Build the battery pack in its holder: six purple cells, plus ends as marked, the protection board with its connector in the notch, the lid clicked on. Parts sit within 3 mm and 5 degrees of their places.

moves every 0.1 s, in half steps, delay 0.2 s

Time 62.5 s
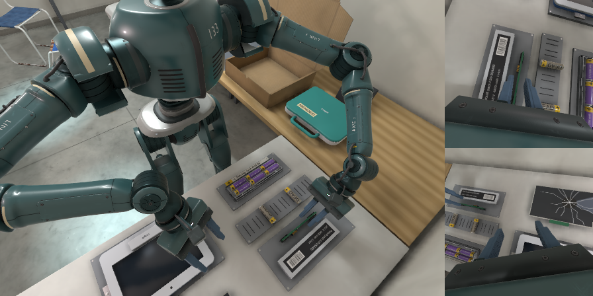C552 R496641283550582471450500413066e397583287 L564670311455583468443500582023e592594397

L490532492500498500500
L491524495
L495514496
L498508499
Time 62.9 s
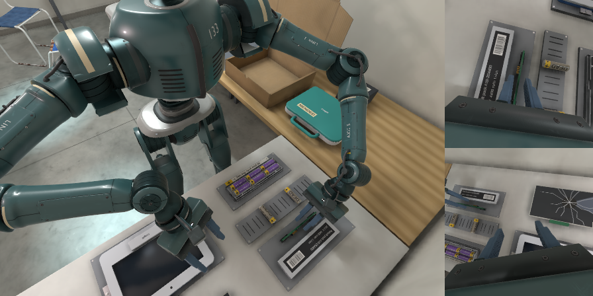C552 R496641283550582471450500413066e397583287 L562675310455583468442500582023e590597395

hold
L500502500
L500500500500500500477
hold
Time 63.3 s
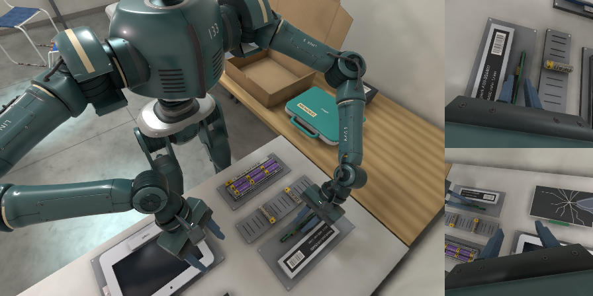C552 R496641283550582471450500413066e397583287 L561678310455583468442500581023e589599394

hold
hold
hold
hold
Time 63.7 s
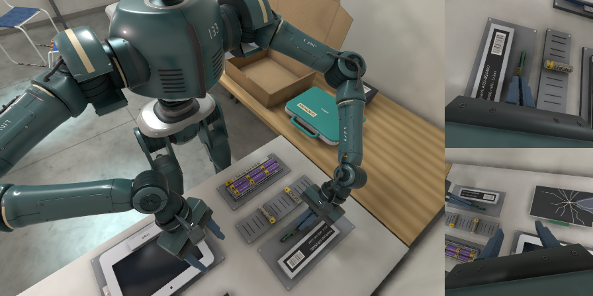C552 R496641283550582471450500413066e397583287 L561678310455583468442500581004e589599394

L500492500
L500484500
L495470507
L490460516e514464513
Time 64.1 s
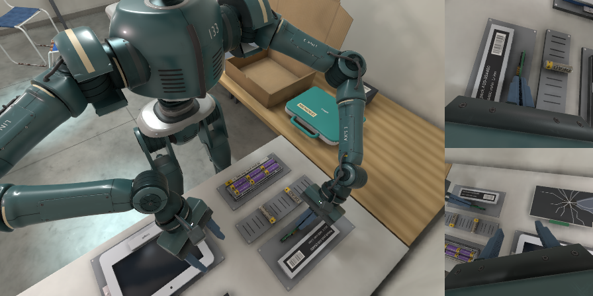C552 R496641283550582471450500413066e397583287 L561678310455583468442500581003e589598394

L475462536503500499500e519460530
L459472558e522462541
L447482575501500498500
L443488580501502498500
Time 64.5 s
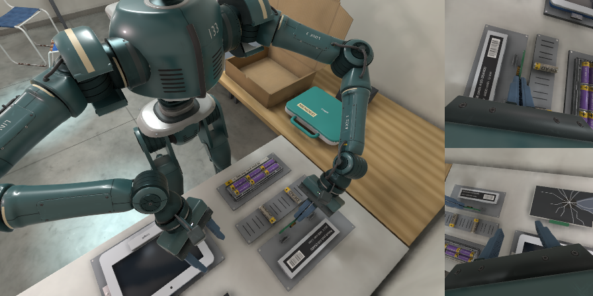C552 R496641283550582471450500413066e397583287 L557670315456584468442500581003e592592398

L441494583501502498500
L441496583503500497500
L442500582
L444504576501500498500e506482525
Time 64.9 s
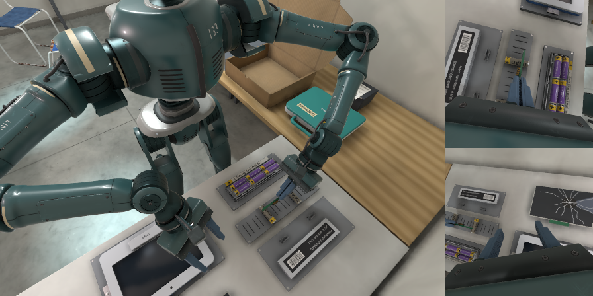C552 R496641283550582471450500413066e397583287 L546668332457585469442501581003e596586408

L455510563
L468516544501500498500
L483518524
L495516509
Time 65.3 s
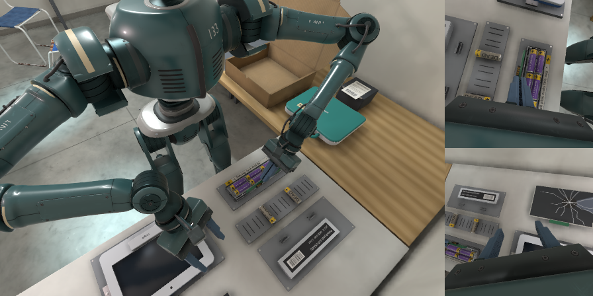C552 R496641283550582471450500413066e397583287 L535669347459585469442501581003e597582414

hold
hold
hold
hold
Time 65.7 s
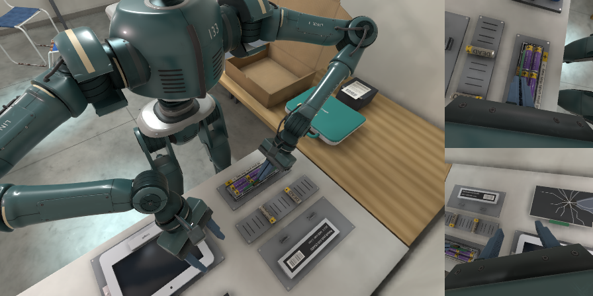C552 R496641283550582471450500413066e397583287 L534671349459586469442501581003e597584414

L498502499
L497504497
L497508497
L498510499
L499512502
L499512502
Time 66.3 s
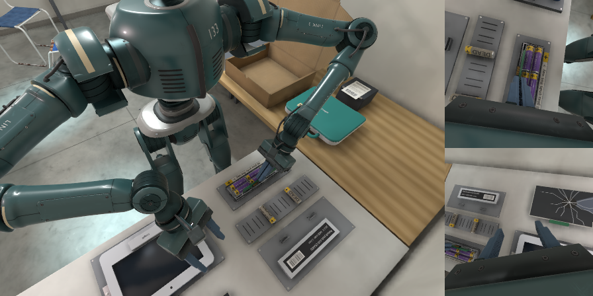C552 R496641283550582471450500413066e397583287 L533672348459586469442501581003e597585413

L500512500e499516504
L501510498e498520506
L502508501e498516506
L500504500500500500510e499506502
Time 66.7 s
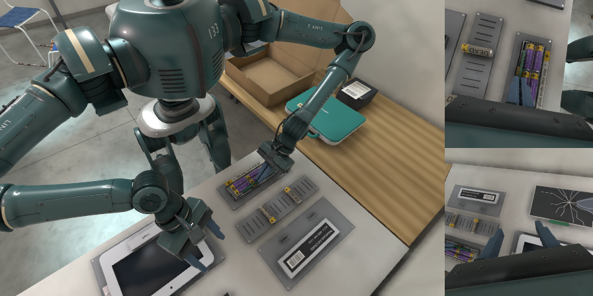C552 R496641283550582471450500413066e397583287 L533675348459586469442501581003e597587413

Le500502500
hold
hold
hold
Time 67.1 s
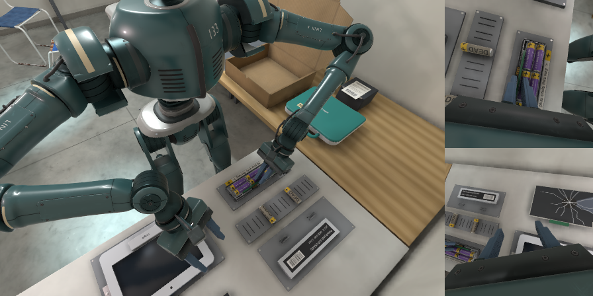C552 R496641283550582471450500413066e397583287 L533676348459586469442501581013e597589414

hold
L500490500
L503482497500500500540
L512474485500500500540
L521472469499500502540
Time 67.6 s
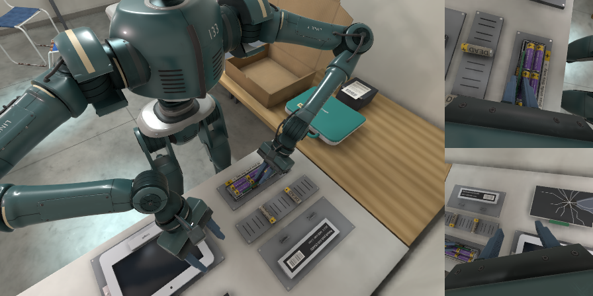C552 R496641283550582471450500413066e397583287 L533674348459586469442501581013e597589414

L536478445499500502540
L548490428499500502533
L557496416499500504500
L560500413
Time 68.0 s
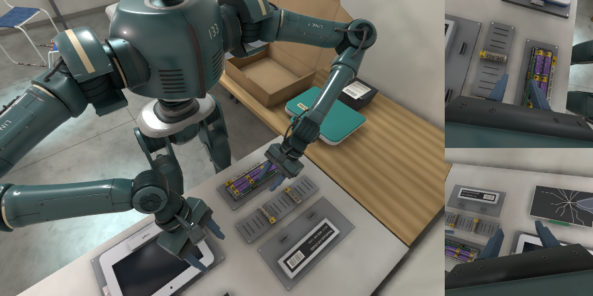C552 R496641283550582471450500413066e397583287 L538670342458585469442501581044e597586413

L560502413499500504500
L560502413
L560504413499498504500
L557506414
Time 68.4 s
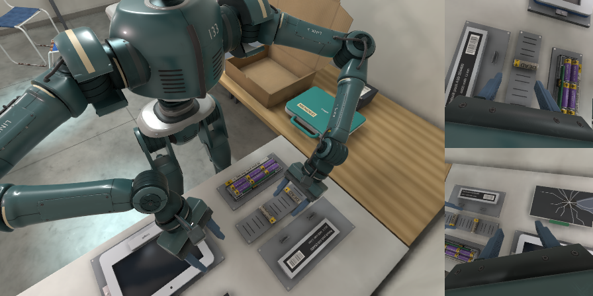C552 R496641283550582471450500413066e397583287 L551670322456584469442500581068e595590405

L555508420497498501500
L552508425497498501500
L543508443
L528506461
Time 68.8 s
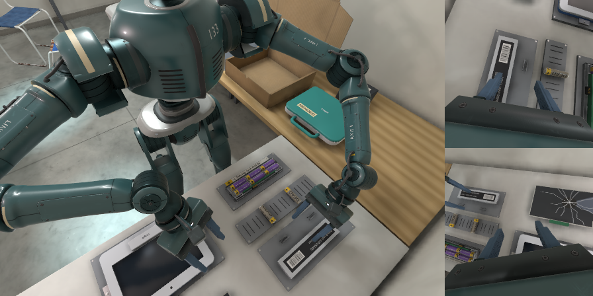C552 R496641283550582471450500413066e397583287 L563671304454583468441499581068e589596393

L515502480498498499500
L506502494
hold
hold
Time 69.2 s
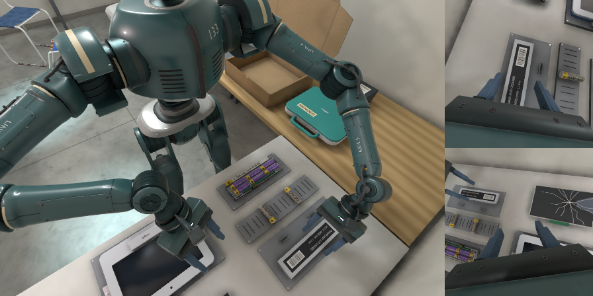C552 R496641283550582471450500413066e397583287 L568672297454582467441500581068e584600384

L497514497
L492526493
L489532490
L491528490
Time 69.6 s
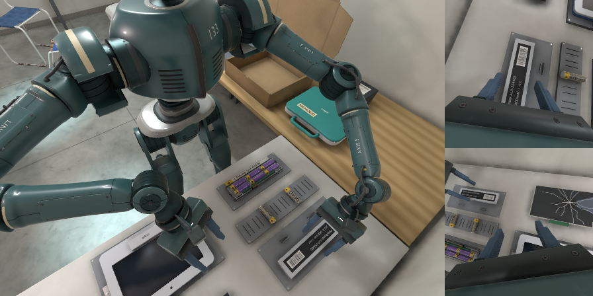C552 R496641283550582471450500413066e397583287 L568674297454582467441500581068e583600384

L491522495
L495516496
hold
L500504500
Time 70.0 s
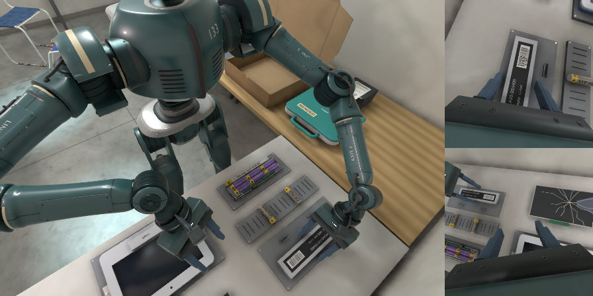C552 R496641283550582471450500413066e397583287 L566679295454582466441500580068e580604381

L500502500
L500502500500500500460
L500500500500500500460
L498500499500500500460
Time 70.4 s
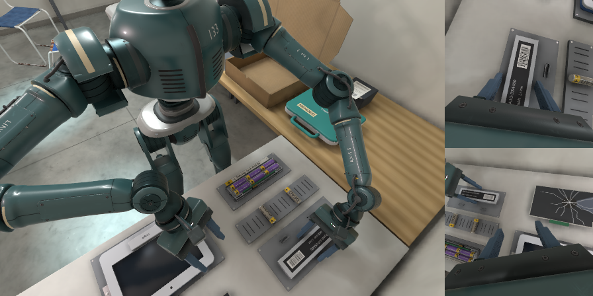C552 R496641283550582471450500413066e397583287 L566680295454582466441500580068e579605381

L500500500500500500460
L500500500500500500490
L500500500500500500490
L500500500500500500490
hold
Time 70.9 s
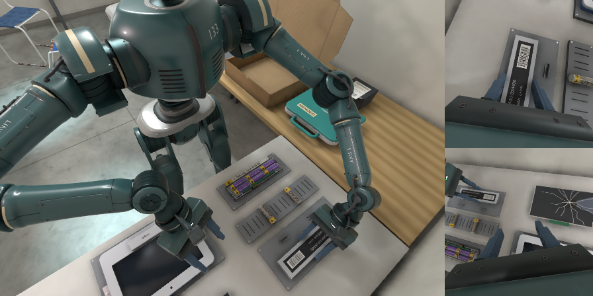C552 R496641283550582471450500413066e397583287 L566680295454582466441500580053e579605381

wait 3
L500492500
L499482502e509480503
L495468507
L490460516
L479466535500502500500
L468474557
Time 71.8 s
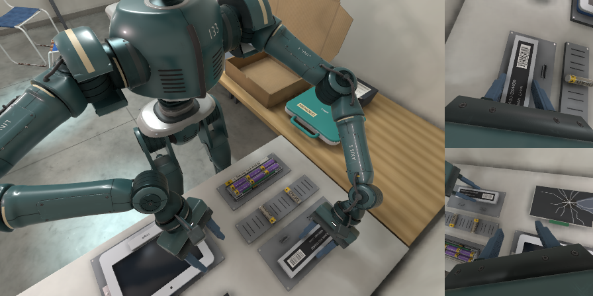C552 R496641283550582471450500413066e397583287 L565677295454582466440500580053e581602382

L453484575
L448490583
L445494587
L445496587500502500500
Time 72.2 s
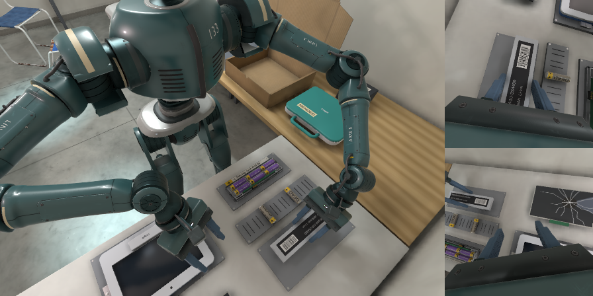C552 R496641283550582471450500413066e397583287 L559671306455583466441500581053e589595393

L447496585
L447498585e516474546
L447498585e512476540
L447500585e510480539
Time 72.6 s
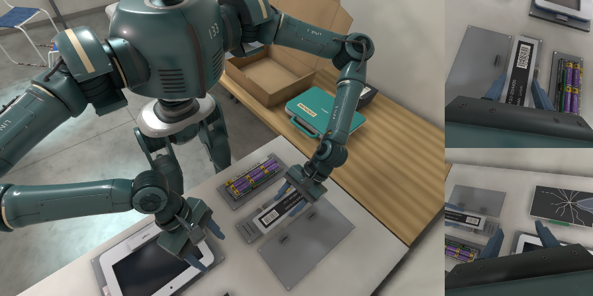C552 R496641283550582471450500413066e397583287 L549670322455583466441501581053e595590405

L448502583
L451506580502502501500
L459508562
L472514545
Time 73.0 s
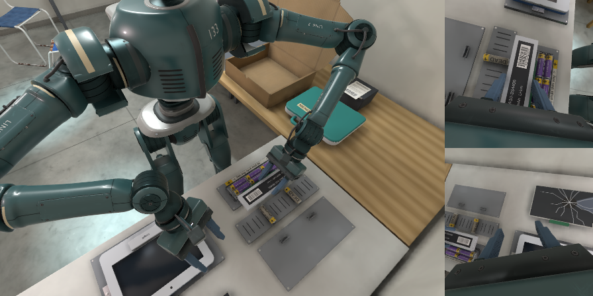C552 R496641283550582471450500413066e397583287 L537670342454582466441500581053e597586414

L485516526
L494514513
L497508503
L500504500
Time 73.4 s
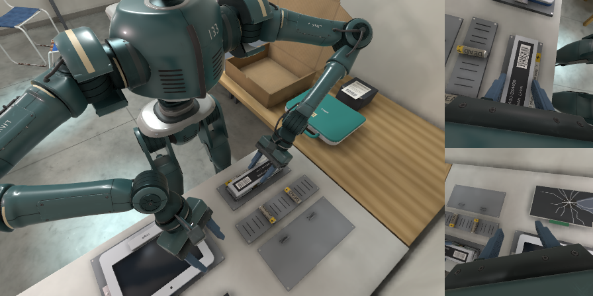C552 R496641283550582471450500413066e397583287 L531672352454582467442500581053e597588419

hold
hold
hold
L500504500
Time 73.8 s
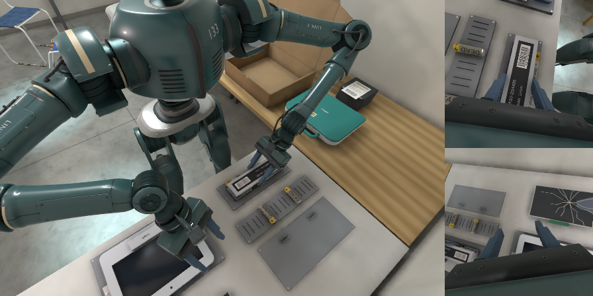C552 R496641283550582471450500413066e397583287 L530673353454582467442500581053e597589419

L500506500
L500510500
L501510498498500499500
L500510500
L500510500
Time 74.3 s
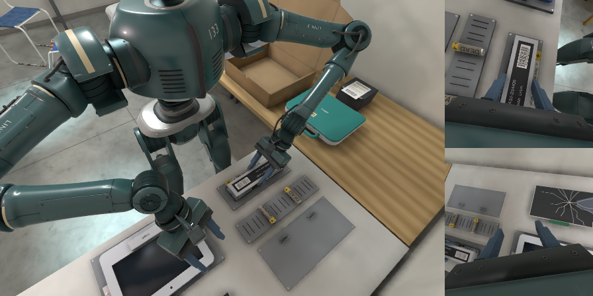C552 R496641283550582471450500413066e397583287 L530674353454582467442500581053e597589418

L500508500
L500506500
L500508500
L500512500
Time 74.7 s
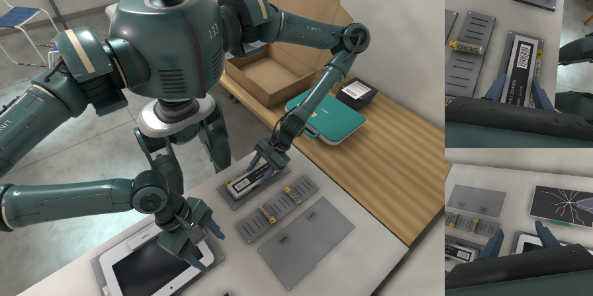C552 R496641283550582471450500413066e397583287 L530676352454582467442500581053e597591418

L500516500
L500518500
L501520498e498506489
L501522498
